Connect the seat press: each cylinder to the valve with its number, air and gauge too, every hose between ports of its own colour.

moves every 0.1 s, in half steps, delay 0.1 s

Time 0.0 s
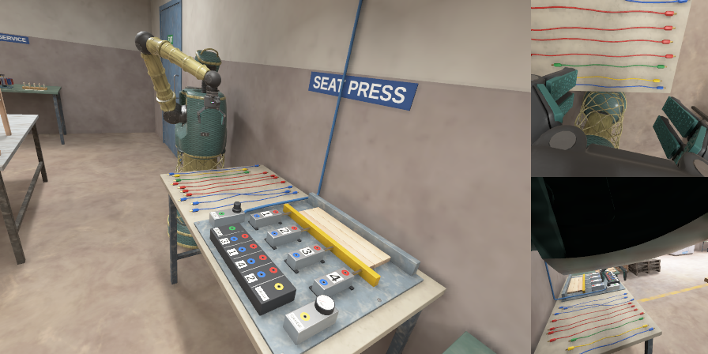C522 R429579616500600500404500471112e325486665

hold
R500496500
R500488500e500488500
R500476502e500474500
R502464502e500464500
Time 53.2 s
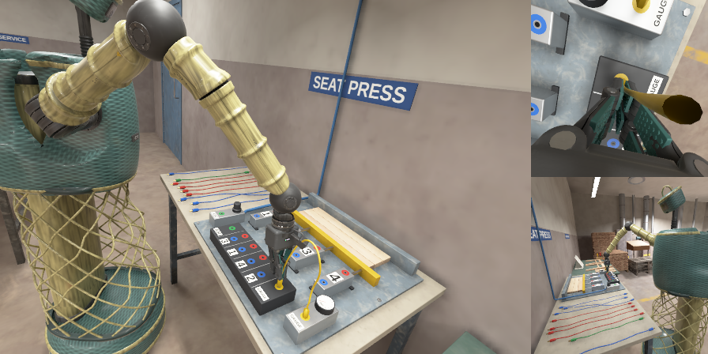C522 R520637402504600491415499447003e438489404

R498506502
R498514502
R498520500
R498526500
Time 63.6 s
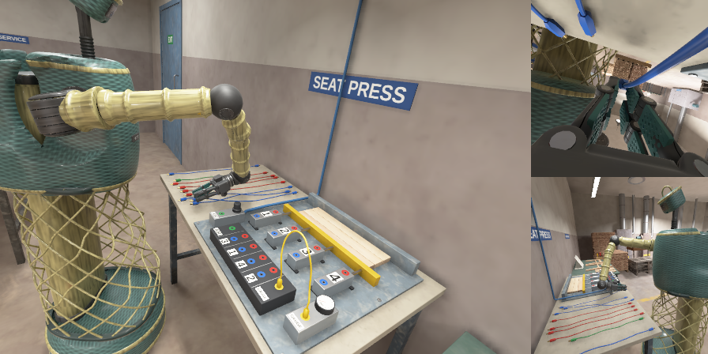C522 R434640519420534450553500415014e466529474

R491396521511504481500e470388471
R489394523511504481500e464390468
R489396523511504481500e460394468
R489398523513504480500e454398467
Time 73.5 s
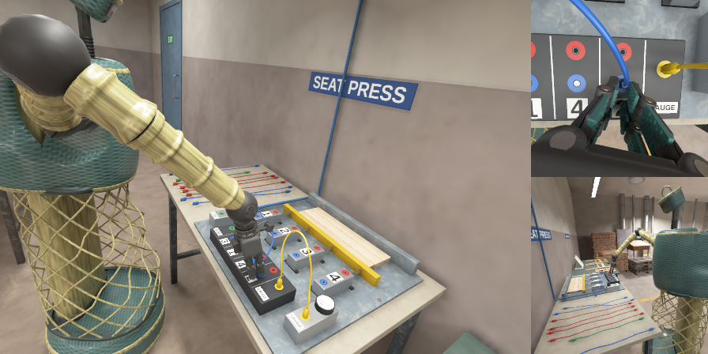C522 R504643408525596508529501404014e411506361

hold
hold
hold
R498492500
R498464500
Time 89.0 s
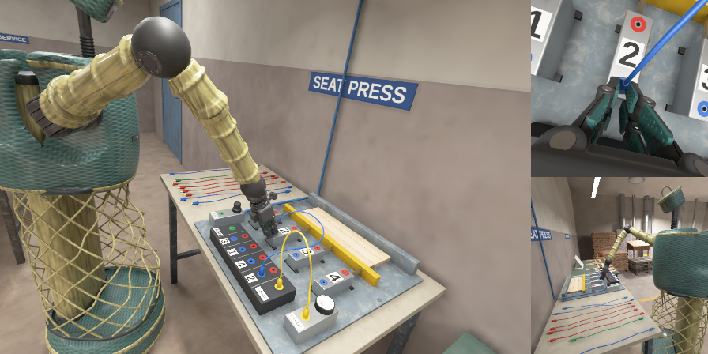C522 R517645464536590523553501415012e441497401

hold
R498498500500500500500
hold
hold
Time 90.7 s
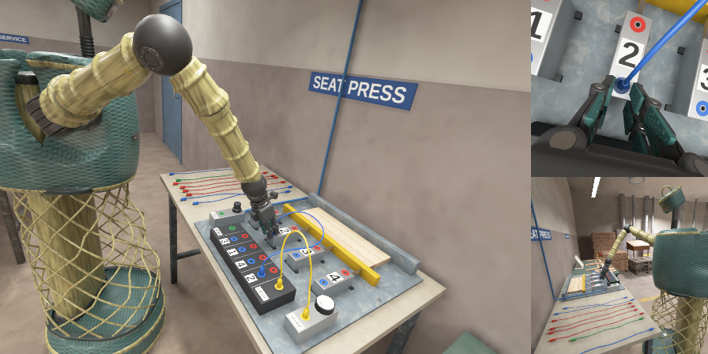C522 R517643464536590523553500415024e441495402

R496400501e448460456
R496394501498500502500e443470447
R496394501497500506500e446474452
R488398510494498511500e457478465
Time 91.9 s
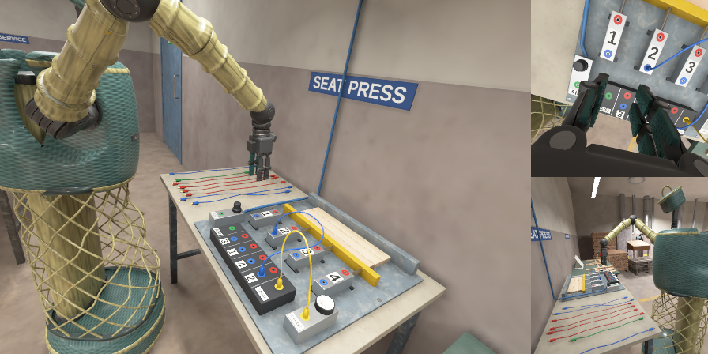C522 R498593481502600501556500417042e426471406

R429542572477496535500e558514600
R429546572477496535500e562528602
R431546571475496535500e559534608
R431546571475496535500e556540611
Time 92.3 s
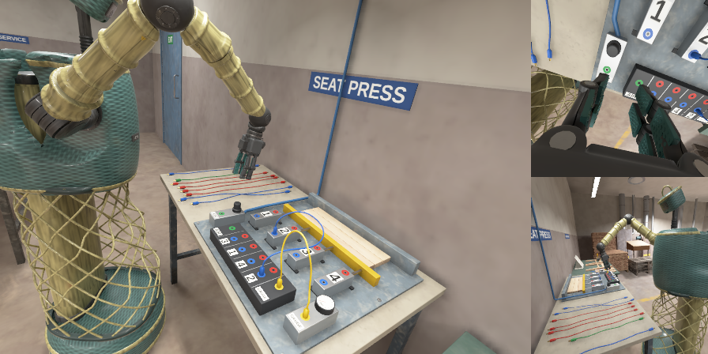C522 R482601497477596483559500419042e438473429

R429546568475496535500e554548613
R431544569475496535500e548554610
R431546569475496533500e544564612
R431546569475496533500e539570607
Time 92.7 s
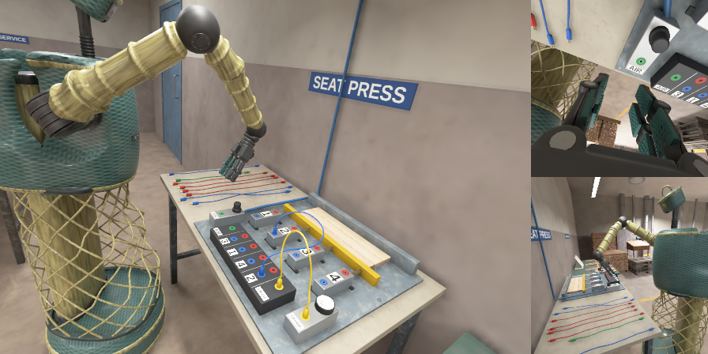C522 R466610512454581464562500421042e449483454

R429544568475496533500e535576606
R431544569475496531500e527578603
R432546567478496529500e522582600
R432546567478496527500e516588597
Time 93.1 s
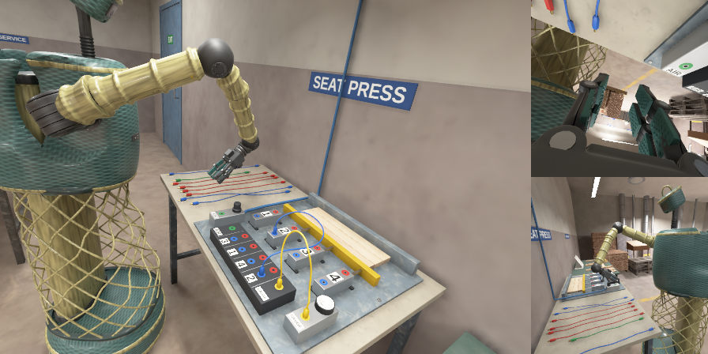C522 R451620527439560448564500423042e456500478

R432548567478498525500e509588592
R432552563480498523500e503592587
R435554557483498522500e498590579
R445550546485498516500e506594543
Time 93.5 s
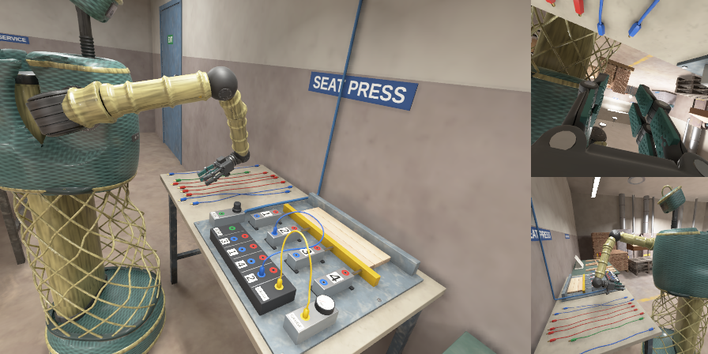C522 R436631541431537438566500425042e458519499

R457546532491498509500e513590510
R474532514497500504500
hold
hold
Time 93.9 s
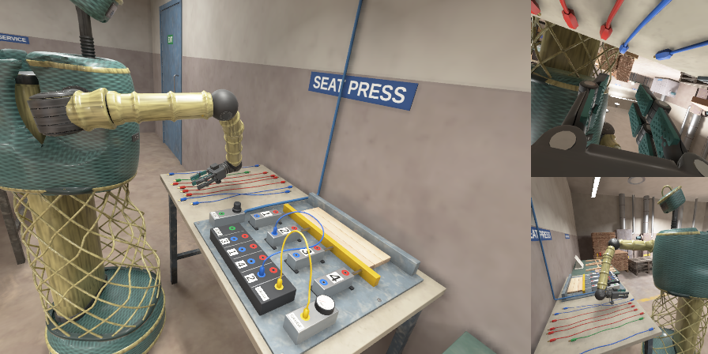C522 R426641549429526435568500426042e460537505

hold
hold
hold
hold
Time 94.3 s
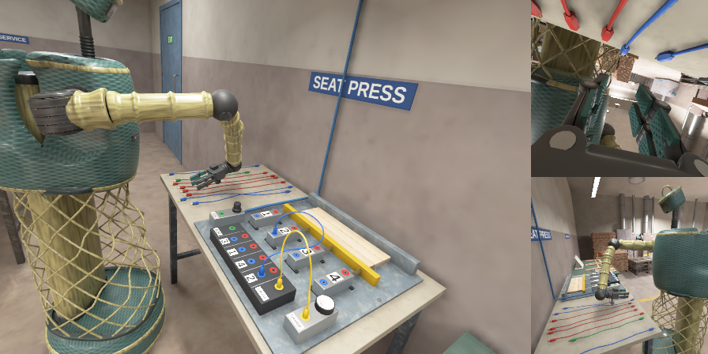C522 R426641549429527435567500426042e460537505

R500500500
R500500498
hold
hold
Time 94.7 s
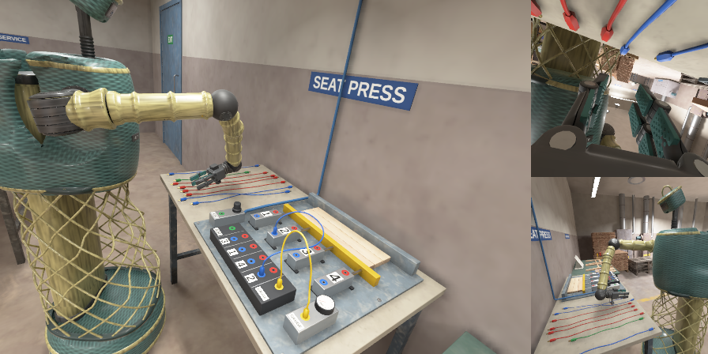C522 R426641549429527435567500426042e460537505

hold
R485510492500502502481
R468520481
R458526472498502502500
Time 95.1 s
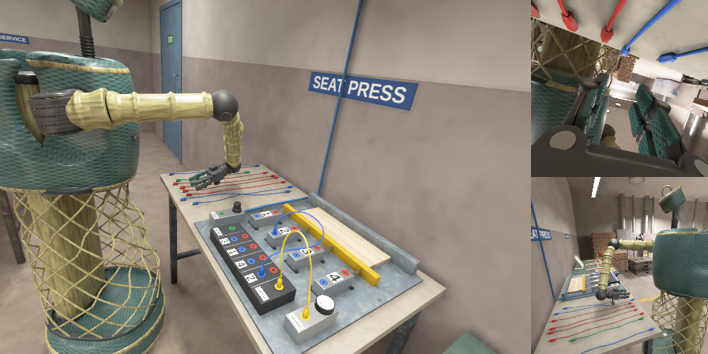C522 R424642547428526436567500425038e460537504

R456530469e509520479
R463532476500502500500e515540468
R476532484500504500500e515550464
R489530492e509542477
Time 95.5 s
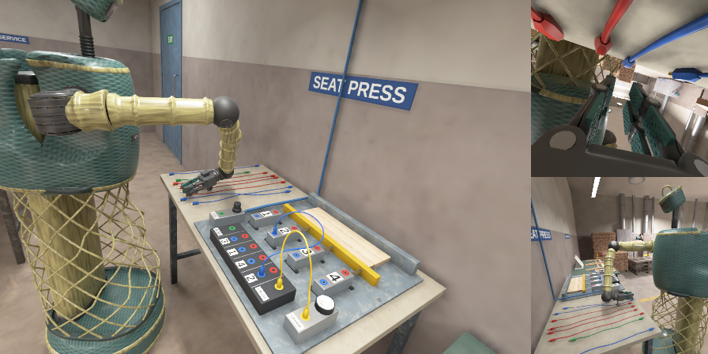C522 R415649542427525436566500425023e462542500

R496526497e503530496
R500516500500500500500e499514504
R502506498
R507500491
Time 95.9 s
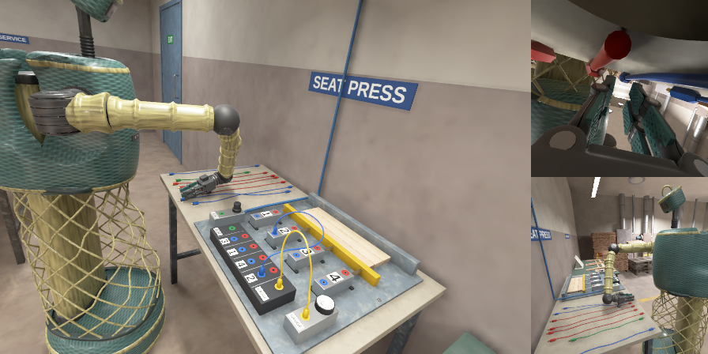C522 R415654541426525437565500424023e463549498

R510500487
R510500489
R507498493
R503492496
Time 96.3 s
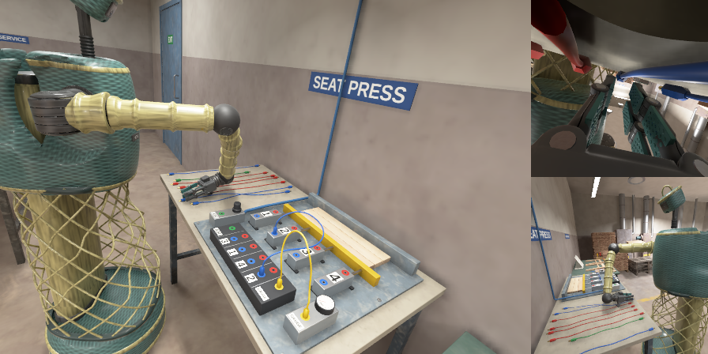C522 R417654539426525437565500424023e464548496

R500486502500500500513
R506484511
R516488516
R520492515
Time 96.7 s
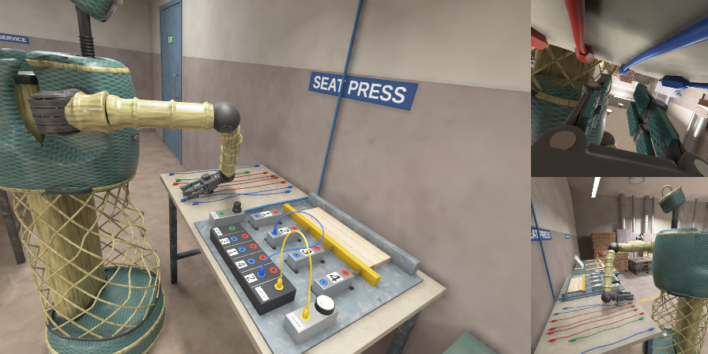C522 R418651540426525437565500424036e463546496

R518496513
hold
R502500502
hold
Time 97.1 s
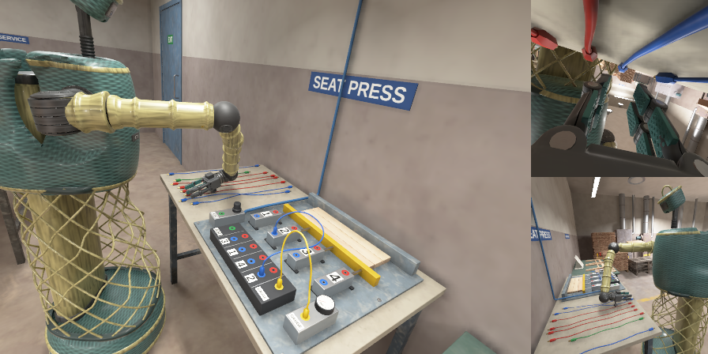C522 R421650542426525437565500424036e463546498

hold
R485496492500496500487
R472492486500494500500e501490496
R474498486500494498500e500496500
R483510489e500504502
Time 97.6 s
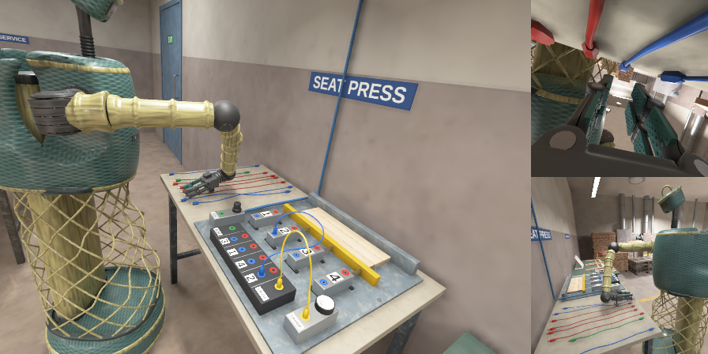C522 R418649541428525435567500425023e463545497

R492518497500498500500e500512502
R498522500
R500516500
R500508498
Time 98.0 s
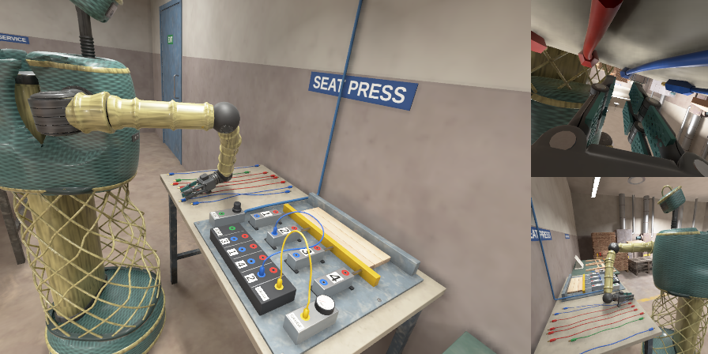C522 R416653539429525434568500427023e463547498

R505502495
R507500491
R505498495
R502496498
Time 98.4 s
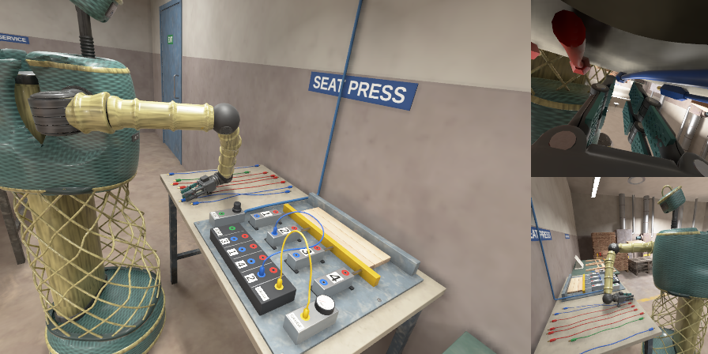C522 R417654538429525434568500427023e463548498

R500490502
R499484504500500500513
R509484509
R518490515
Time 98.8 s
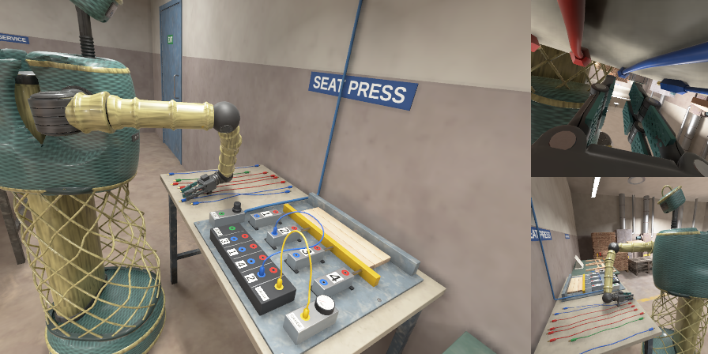C522 R417652538429525434568500427024e463546498

R520494517
R514498512
R507498507
hold
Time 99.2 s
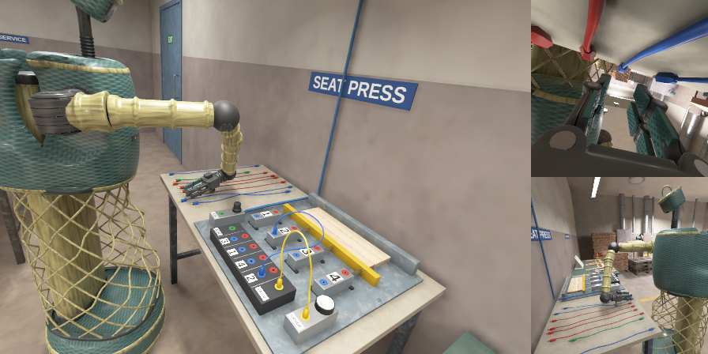C522 R421650541429525434568500427036e462546499

R500500500
hold
R498502500500500500485
R494506497
R489512494500498500500
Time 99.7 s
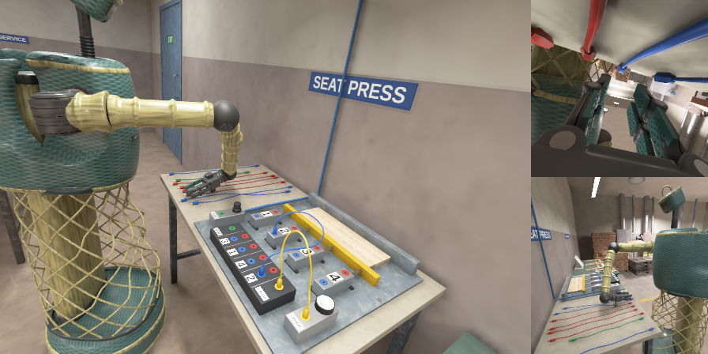C522 R421650542429525434568500427035e462546499

R487516492e500512500
R485518492e503518492
R487516492e503516492
R489514492e500506500
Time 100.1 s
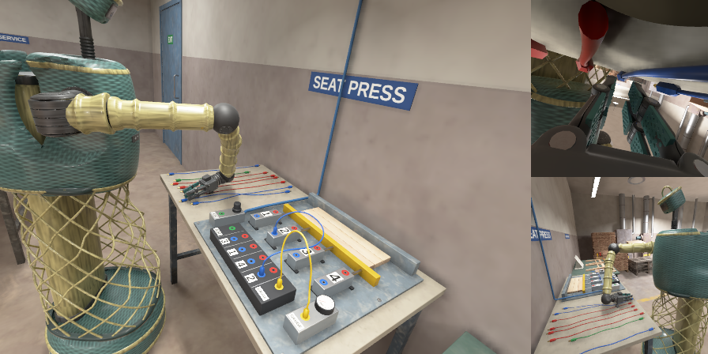C522 R418654540430525433569500428021e463548499

R489514494
R493506495
R495504495
hold
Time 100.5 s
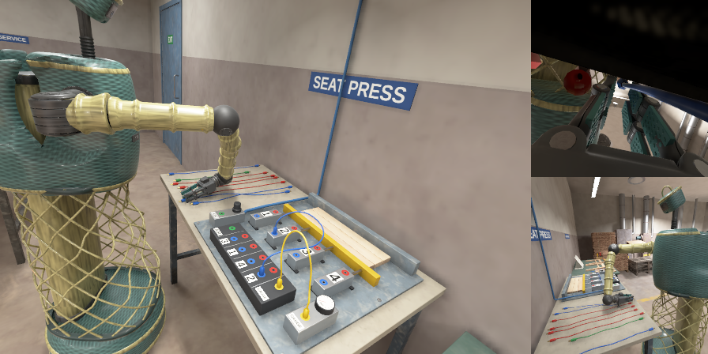C522 R416656539430525433569500427021e463550499

hold
R496504497500500500490
R496504497500500500490
R496504497500500500483
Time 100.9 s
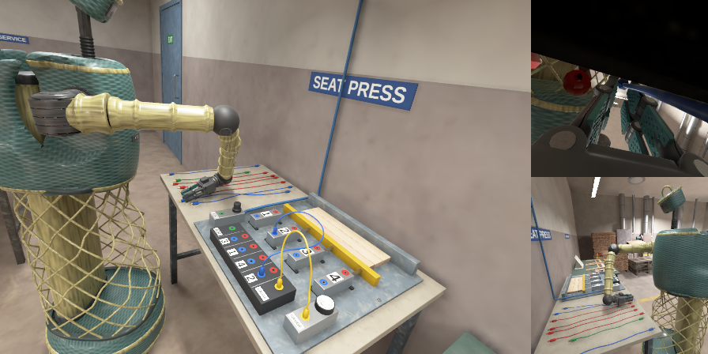C522 R416656539430525434569500427015e463550499

hold
hold
hold
R498492498500500498500
R500470498503500496500
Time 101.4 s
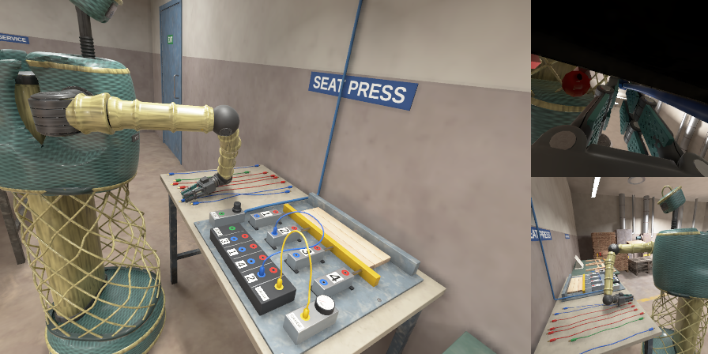C522 R416656539430525434569500427014e463550499

R502444500505500495500e503444480
R504426503507500493500e502428474
R504420501507502491500e498416471
R504420499510502489500e497418465
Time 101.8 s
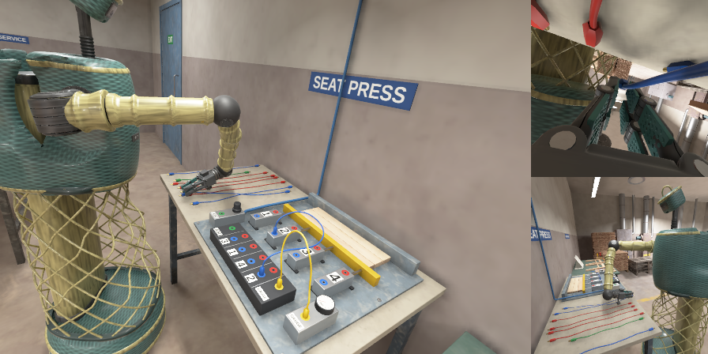C522 R416645539431531434569500428014e463538496

R504420499510502489500
R503420496512502490500
R502420498512502488500
R504420499512502486500e482416457
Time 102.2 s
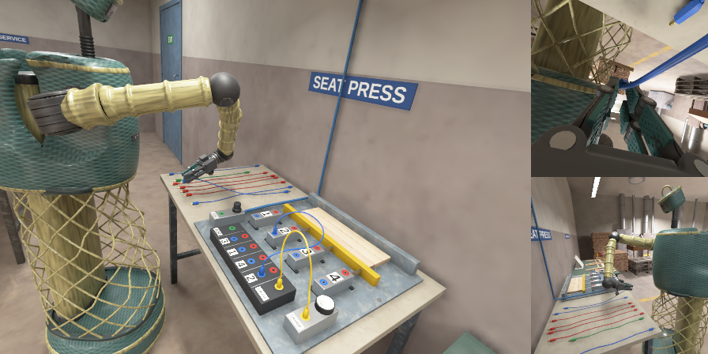C522 R417627538433542438568500427014e461519488

R504420499512502486500e481422453
R505422497512502488500e476424454
R504430499512502488500e476432458
R502446498507502491500
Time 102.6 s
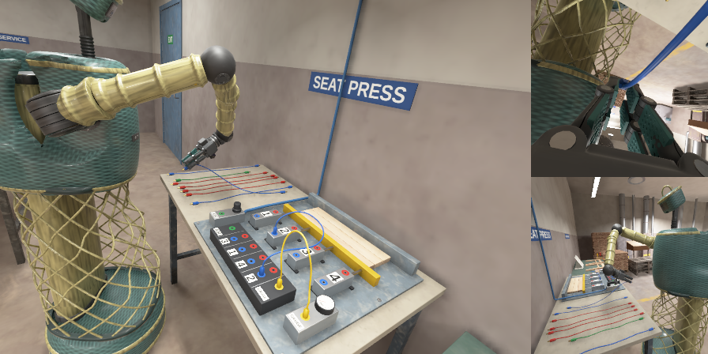C522 R418609538438555444567500426014e457500478

R500466498505502495500
R502486500
hold
hold
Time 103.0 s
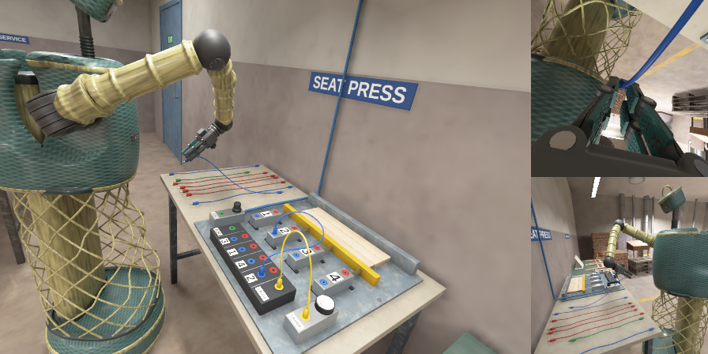C522 R419601537440561448566500425014e453492473

hold
hold
hold
hold
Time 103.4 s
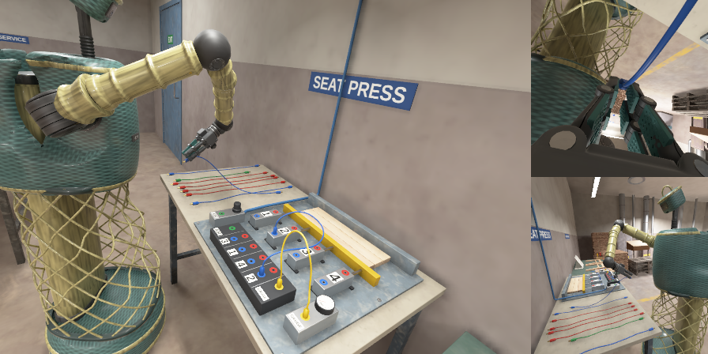C522 R419601538440561448566500425014e453492473

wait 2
R500472500505500495500
R502440498510500487500e473444464
R501414496515502482500e460426445
R503402494517502482500e451420436
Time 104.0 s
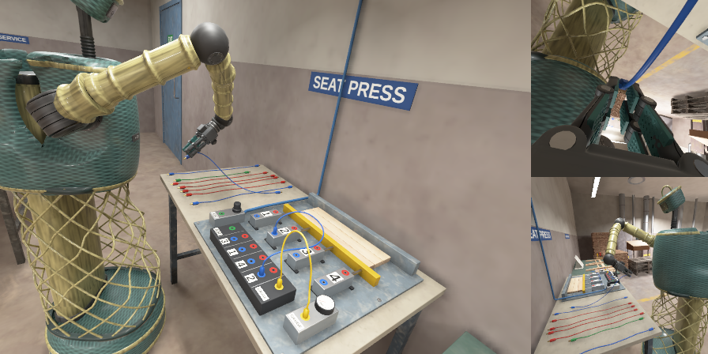C522 R419595538443565450566500425014e451486469

R507398495517502482500e445424435
R511398496515502482500e443430435
R515396494515502482500e443436435
R524402491513504484500e449448436
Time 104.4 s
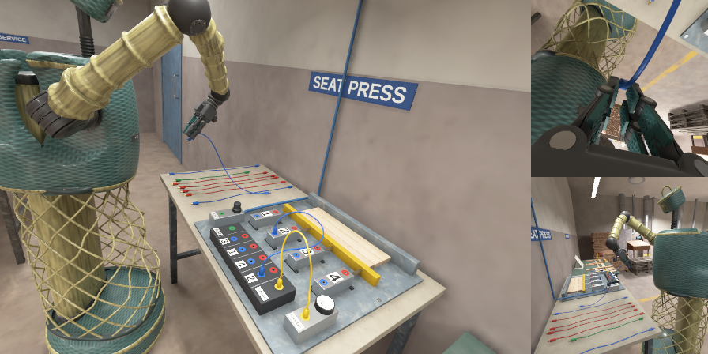C522 R421573536453579460565500424014e438469454

R541414484510504485500e458464441
R560434479510502489500e473482448
R577468473505502495500e496502461
R587500470e514520476
